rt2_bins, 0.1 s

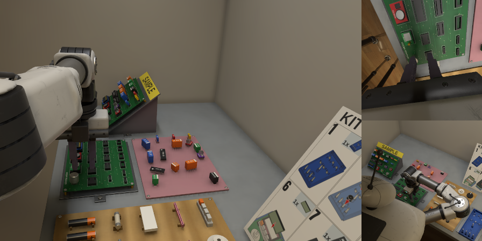R 567 52 912, 0 1 -100, 98 -18 0, 25. Camera 496 -552 1293, 41 81 -41, 91 -42 7

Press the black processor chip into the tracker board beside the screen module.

0 148 133 128 128 128 125 203
